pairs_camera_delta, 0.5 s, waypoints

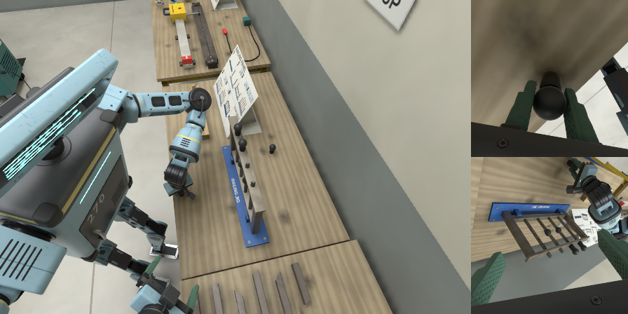R -148 296 655, 13 -25 96, -76 -64 -7, 110. L -248 153 1181, -11 42 90, -84 44 -31, 32. Base. Camera 1088, 0 -57 -82

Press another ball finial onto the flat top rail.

R: position x=+0 y=+0 z=+0 | L: position x=+43 y=-22 z=-38 rotation rx=-0.1 ry=+0.7 rz=+0.8 grip=-32 | base forward=+0 left=+0 turn_left=+0.0
